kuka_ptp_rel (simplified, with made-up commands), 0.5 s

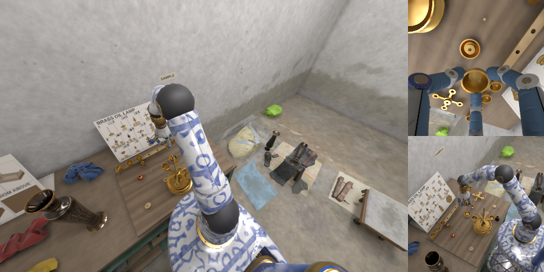R joints 5 36 2 96 -1 48 0, 552 -31 176, 1 0 -100, 100 -5 1, 34, tips 0 -26 146, 21 12 146, -22 12 146. Torso joints 584. Base. Camera 3 104 826, 53 -40 -75, -60 -80 0

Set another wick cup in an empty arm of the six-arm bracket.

PTP_REL {A1 -0.52, A2 -15.69, A3 -0.63, A4 22.62, A5 0.72, A6 -7.05, A7 2.77}
GRIP(19.1)
